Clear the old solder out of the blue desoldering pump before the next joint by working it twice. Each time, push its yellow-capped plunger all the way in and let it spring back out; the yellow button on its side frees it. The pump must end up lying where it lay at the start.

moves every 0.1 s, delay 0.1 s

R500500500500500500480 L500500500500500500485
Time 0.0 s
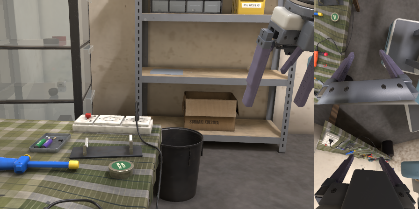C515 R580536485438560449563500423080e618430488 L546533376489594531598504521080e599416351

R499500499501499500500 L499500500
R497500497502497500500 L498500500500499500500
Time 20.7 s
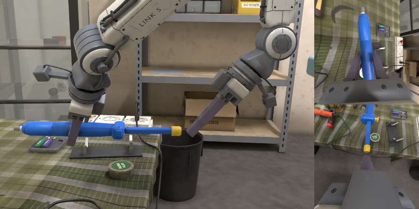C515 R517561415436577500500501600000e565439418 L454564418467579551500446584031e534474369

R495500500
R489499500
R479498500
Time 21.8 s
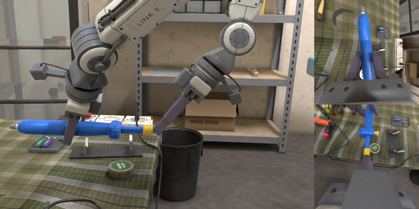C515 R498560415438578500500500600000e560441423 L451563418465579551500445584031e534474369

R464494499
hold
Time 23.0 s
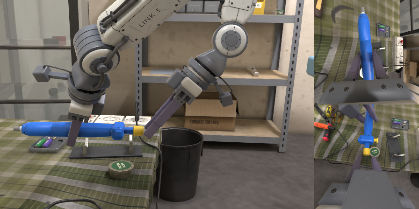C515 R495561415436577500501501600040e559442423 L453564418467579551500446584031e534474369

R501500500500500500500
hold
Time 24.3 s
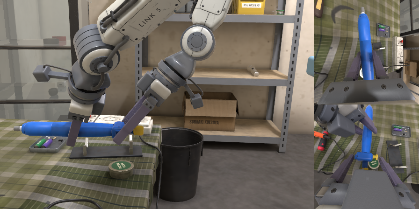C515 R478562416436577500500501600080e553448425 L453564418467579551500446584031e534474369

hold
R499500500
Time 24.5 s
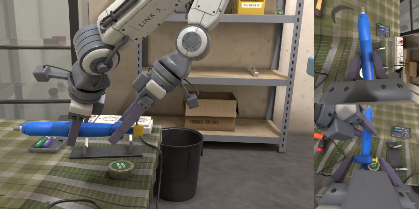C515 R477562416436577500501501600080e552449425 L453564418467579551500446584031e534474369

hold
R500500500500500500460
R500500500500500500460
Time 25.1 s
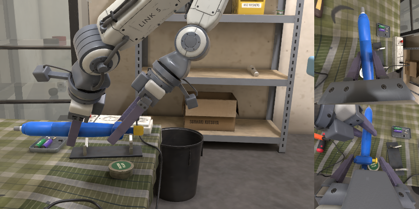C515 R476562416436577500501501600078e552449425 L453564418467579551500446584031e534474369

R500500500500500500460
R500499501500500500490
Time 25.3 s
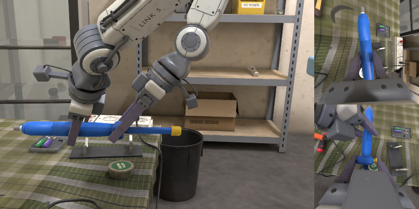C515 R476562416436577499500501600057e552449425 L453564418467579551500445584031e534474370

R500499501500500500490
R500499501500500500490
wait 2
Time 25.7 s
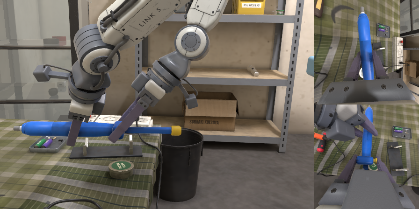C515 R476562416436577499500501600057e552449425 L453564418467579551499445584031e534474370

hold
hold
R500500501500501500523
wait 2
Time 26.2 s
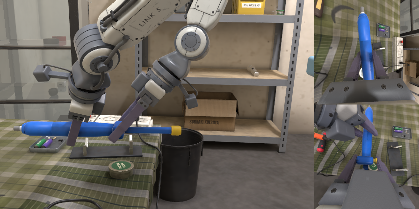C515 R476562416436577499500501600066e552449425 L453564418467579551500446584031e534474370

R501500499
R504500499500500501500
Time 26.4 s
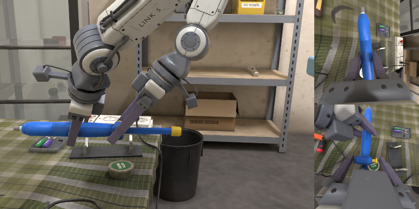C515 R476562416436577500501501600080e552449425 L453564418467579551500446584031e534474369

R510499499500500502500
R520498499500499504500
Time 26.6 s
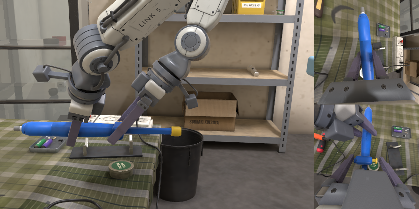C515 R477562416436577500501501600080e552449425 L453564418467579551500446584031e534474369

R531498499500500506500
R540497499500500508500
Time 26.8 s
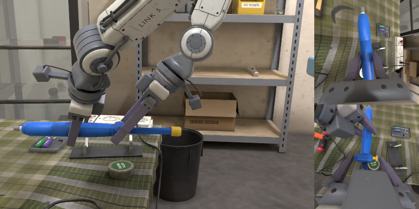C515 R479562416435576500500501600080e553448425 L453564418467579551500446584031e534474369

R546497499501500509500
R543497499501499508460
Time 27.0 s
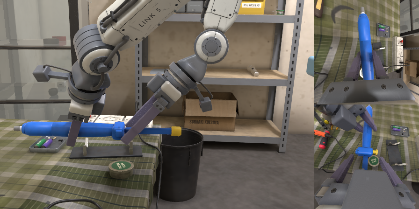C515 R485562416432573500500501600080e555447423 L453564418467579551500446584031e534474369

R535498499501499506500
R523499500500500504500
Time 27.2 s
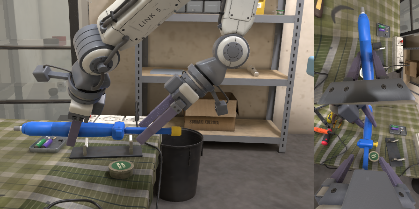C515 R492561415428570500500500600069e556446421 L453564418467579551500446584031e534474369

R513499500
hold
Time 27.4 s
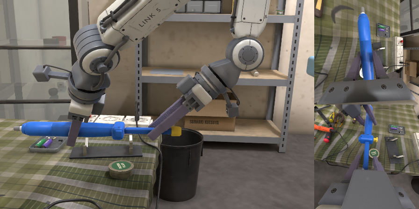C515 R497561415426568500500500600040e557446420 L453564418467579551500446584031e534474369

hold
R500500500
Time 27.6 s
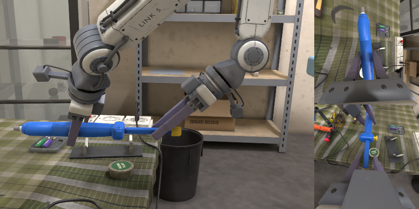C515 R498561415426567500500500600040e557446419 L453564418467579551500446584031e534474369

R500500500500500500460
hold
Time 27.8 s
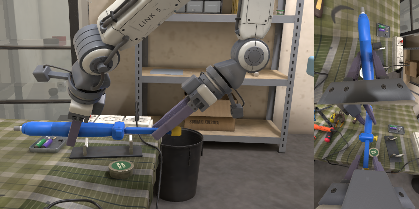C515 R498561415426567500500500600040e557446419 L453564418467579551500446584031e534474369

hold
hold
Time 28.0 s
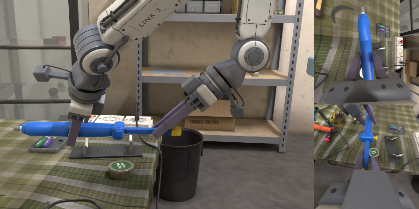C515 R498561415426567500500500600014e557446419 L453564418467579551500446584031e534474370

L500499500500500500534
hold
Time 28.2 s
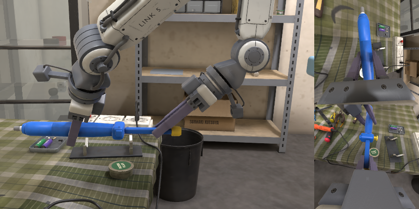C515 R498561415426567500500500600014e557446419 L453564418467579551500446584031e534474370

hold
hold
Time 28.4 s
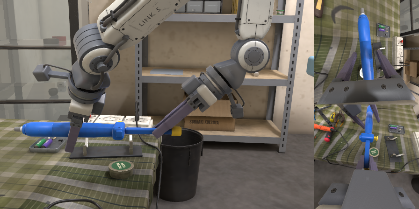C515 R499561415426567500500500600014e557446419 L453564418467579551500446584065e534474370

L501500499
L502495496
L505489492
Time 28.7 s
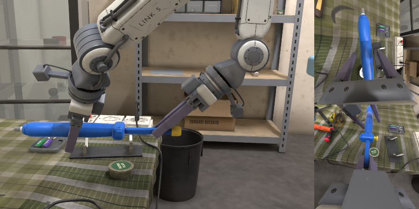C515 R498561415426567500500500600014e557446419 L454564418467579551500446584065e534474370

L509478486
L513471481
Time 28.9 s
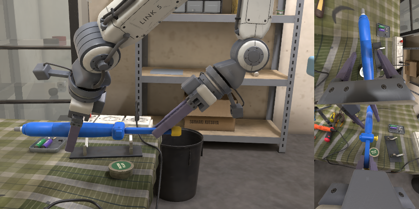C515 R498561415426567500500500600014e557446419 L454563417467579551500446584065e535472369

L513470481
L510476485
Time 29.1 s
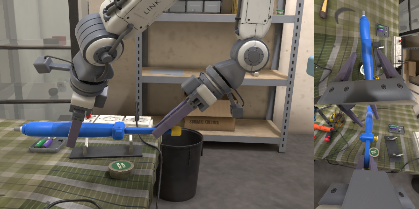C515 R498561415426567500500500600014e557446419 L456558414467579551500446584065e536467367

L506486491
L503493496
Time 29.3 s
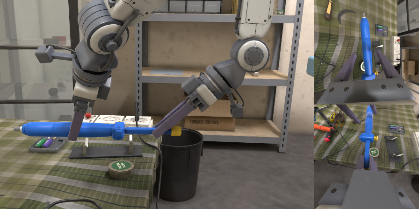C515 R498561415426567500500500600014e557446419 L458554411467579551500446584065e538462365

hold
hold
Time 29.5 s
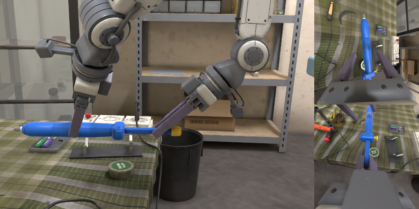C515 R498561415426567500500500600014e557446419 L458552410467579551500446584065e539461365

hold
R495501501 L503497499500500500515
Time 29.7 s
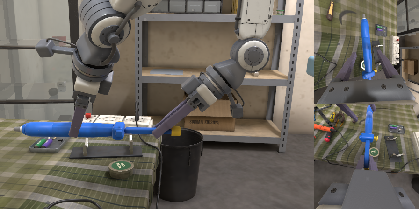C515 R498561415426567500500500600014e557446419 L458552410467579551500446584065e539460365

R489502502 L507492497
R477505505 L513484493
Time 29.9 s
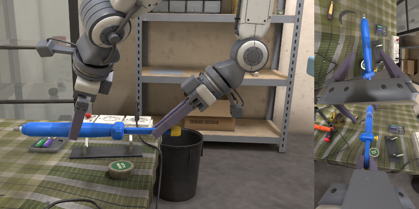C515 R498561415426567500500500600014e557446419 L459552410467579551500446584080e539460365

R465508507 L518477490
R452511510 L523473488
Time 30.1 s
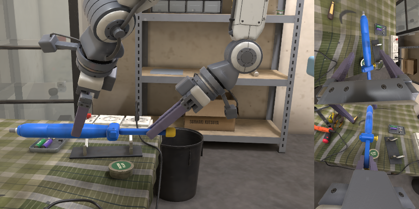C515 R494562416426567500500500600014e556447420 L461549409467579551500446584080e540458364

R443513513 L524472488
R437514514 L520477490
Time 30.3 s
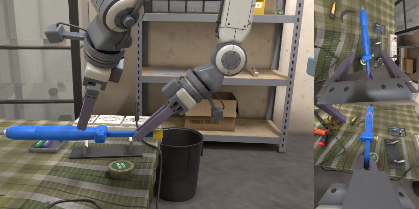C515 R486564418426568500500500600014e553449422 L465545407467579551500446584080e543453363

R435514514 L515483493
R434515514 L509491496
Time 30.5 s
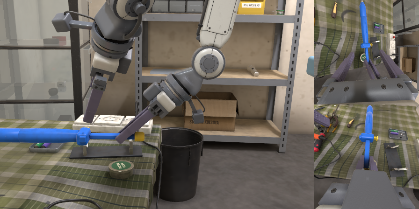C515 R476567420426568500500500600014e549453425 L468541405466579551500446584080e546448362

R434514515 L504495498
R434515515
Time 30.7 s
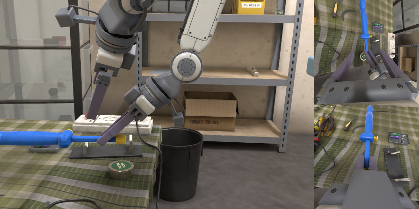C515 R465569422426568500500500600014e546459428 L469539405467579551500446584080e548445361

R436515514
R443517513
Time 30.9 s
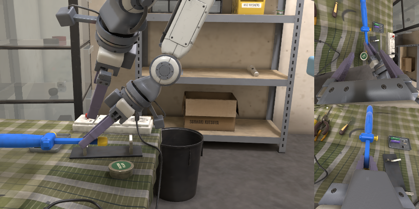C515 R455572425426568500500500600014e542465430 L469539405467579551500446584080e548445361

R452519510
R467524507
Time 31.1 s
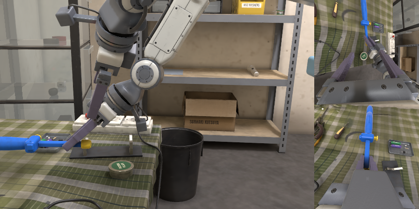C515 R445575427426568500500500600014e539472432 L469539405467579551500446584080e548445361

R480528503
R491528501
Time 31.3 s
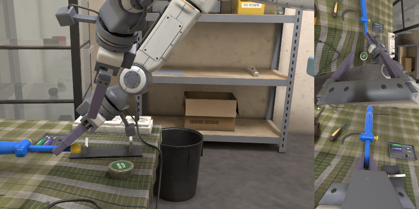C515 R440578428426568500500500600014e537480433 L469539405467579551500446584080e548445361

R496525500
R499520500
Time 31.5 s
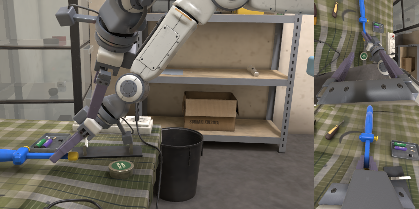C515 R439583428426567500500500600014e536485433 L469539405467579551500446584080e548445361

R500515500
R500509500
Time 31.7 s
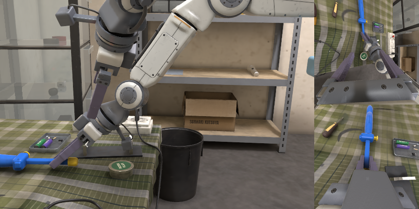C515 R439587428426567500500500600014e535489433 L469539405467579551500446584080e548445361

hold
hold
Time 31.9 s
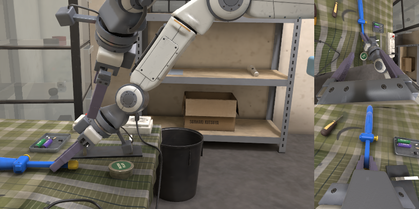C515 R439588428426567500500500600014e535491433 L469539405467579551500446584080e548445361

hold
R500501500500500500540
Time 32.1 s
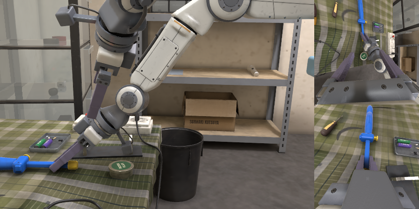C515 R439588428426567500500500600014e535491433 L469539405467579551500446584080e548445361

R500501500500500500540
R500500500500500500531
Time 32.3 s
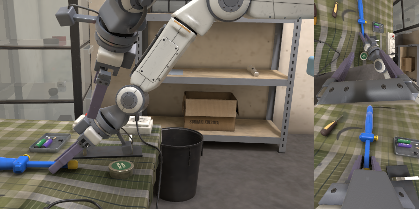C515 R439588428426567500500500600044e535491433 L469539405467579551500446584080e548445361

hold
hold
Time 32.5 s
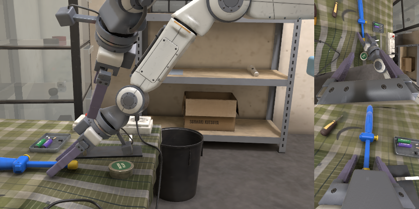C515 R439588428426567500500500600059e535491433 L469539405467579551500446584080e548445361

hold
R501499500
R504494500
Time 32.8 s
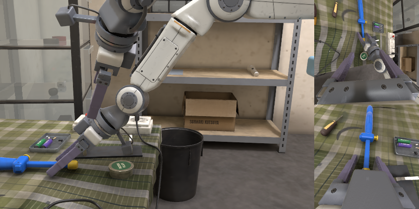C515 R439588428426567500500500600059e535491433 L469539405467579551500446584080e548445361

R508487500500500500520
R516473500
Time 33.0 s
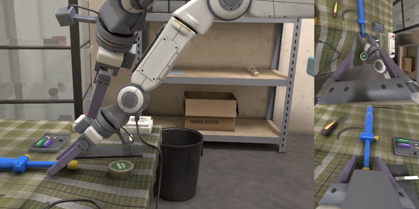C515 R439587428426567500500500600060e535490433 L469539405467579551500446584080e548445361

R523460500
R529448500
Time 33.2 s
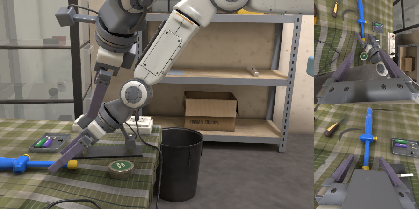C515 R442583428426567500500500600079e535486433 L469539405467579551500446584080e548445361

R532441500
R532440500
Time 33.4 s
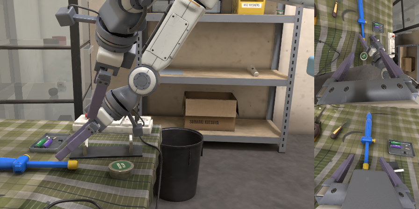C515 R446575428425567500500500600079e538476433 L469539405467579551500446584080e548445361

R530443500
R524455500
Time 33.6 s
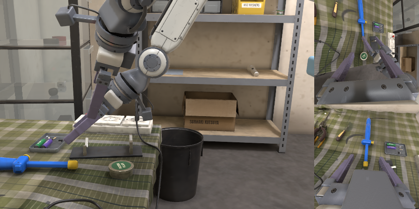C515 R451565428425567500500500600079e541466433 L469539405467579551500446584080e548445361

R517468500
R510482500
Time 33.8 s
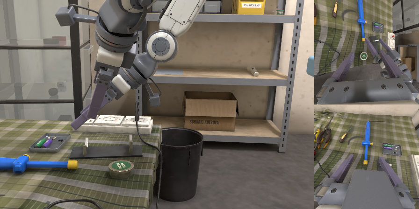C515 R455557428425567500500500600079e546457433 L469539405467579551500446584080e548445361

hold
hold
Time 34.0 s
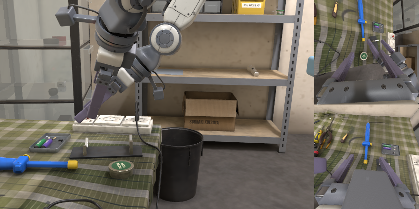C515 R457554428426567500500500600079e548453433 L469539405467579551500446584080e548445361

hold
hold
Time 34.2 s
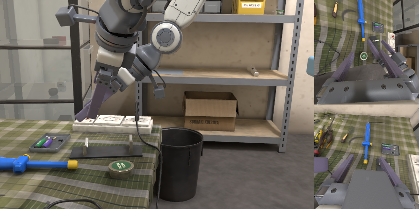C515 R457554428426567500500500600079e548453433 L469539405467579551500446584080e548445361

hold
hold
